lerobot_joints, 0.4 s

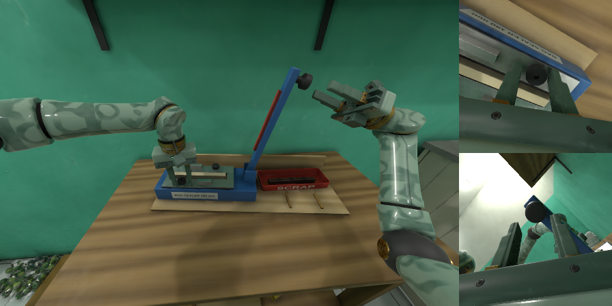R joints 63 20 6 81 -88 96 -39, 579 -216 352, 9 93 37, 82 14 -55, 40. L joints 121 31 -110 91 -103 96 -139, 548 160 90, 0 0 -100, -25 97 0, 36. Torso joints 241. Base. Head 1 34. Camera 197 2 434, 83 2 -56, 2 -100 0
{"right_j1.pos": 63.0, "right_j2.pos": 20.5, "right_j3.pos": 6.3, "right_j4.pos": 81.0, "right_j5.pos": -88.0, "right_j6.pos": 96.2, "right_j7.pos": -39.4, "right_grip.pos": 36, "left_j1.pos": 120.8, "left_j2.pos": 31.3, "left_j3.pos": -109.7, "left_j4.pos": 91.1, "left_j5.pos": -103.0, "left_j6.pos": 96.2, "left_j7.pos": -139.1, "left_grip.pos": 32, "t1.pos": 241.1, "forward.pos": 0.0, "left.pos": 0.0, "turn_left.pos": 0.0, "pan.pos": 1.1, "tilt.pos": 34.1}

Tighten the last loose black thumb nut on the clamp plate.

{"right_j1.pos": 63.0, "right_j2.pos": 20.5, "right_j3.pos": 6.3, "right_j4.pos": 81.0, "right_j5.pos": -88.0, "right_j6.pos": 96.2, "right_j7.pos": -39.4, "right_grip.pos": 36, "left_j1.pos": 118.7, "left_j2.pos": 32.1, "left_j3.pos": -106.6, "left_j4.pos": 91.5, "left_j5.pos": -106.1, "left_j6.pos": 98.5, "left_j7.pos": -88.8, "left_grip.pos": 32, "t1.pos": 241.1, "forward.pos": 0.0, "left.pos": 0.0, "turn_left.pos": 0.0, "pan.pos": 1.1, "tilt.pos": 34.1}
